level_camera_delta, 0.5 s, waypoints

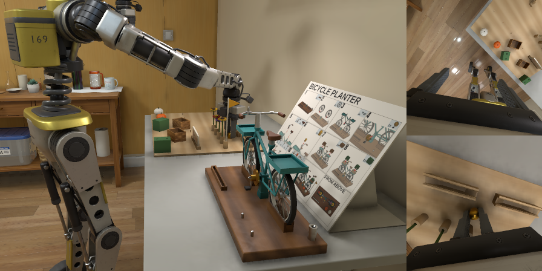R 112 377 1215, 0 100 0, 64 0 -77, 21. L -340 23 1469, 0 100 0, 65 0 -76, 110. Base. Camera 404, 0 30 95, 100 -1 0

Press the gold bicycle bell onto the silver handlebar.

R500441500500500500479 B500500500
